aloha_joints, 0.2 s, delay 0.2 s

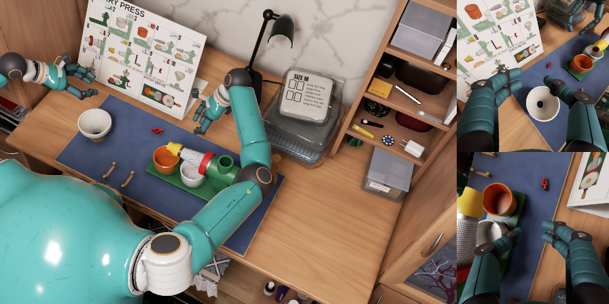R joints 88 34 -49 62 92 -92 24, 570 -42 132, -19 38 -91, 94 34 -6, 27, tips 0 -22 146, 12 22 146, -12 21 147. L joints 19 69 11 126 82 -58 85, 482 272 214, 59 -52 -61, -66 -75 0, 34, tips 0 26 145, 12 -25 147, -12 -25 146. Torso joints 436. Base. Camera -270 -451 1442, 51 18 -84, 45 -89 8
[0.326, 1.199, 0.192, 2.195, 1.424, -1.020, 1.476, 0.27, 0.000, 0.026, 0.145, 0.012, -0.025, 0.147, -0.012, -0.025, 0.146, 1.531, 0.589, -0.856, 1.079, 1.605, -1.599, 0.413, 0.21, 0.000, -0.022, 0.146, 0.012, 0.022, 0.146, -0.012, 0.021, 0.147, 0.436, 0.000, 0.000, 0.000]

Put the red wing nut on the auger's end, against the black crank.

[0.324, 1.196, 0.189, 2.194, 1.423, -1.019, 1.473, 0.27, 0.000, 0.026, 0.145, 0.012, -0.026, 0.147, -0.012, -0.025, 0.147, 1.698, 0.257, -1.112, 0.915, 1.372, -1.537, 0.593, 0.21, 0.000, -0.022, 0.146, 0.012, 0.021, 0.146, -0.012, 0.021, 0.147, 0.437, 0.000, 0.000, 0.000]
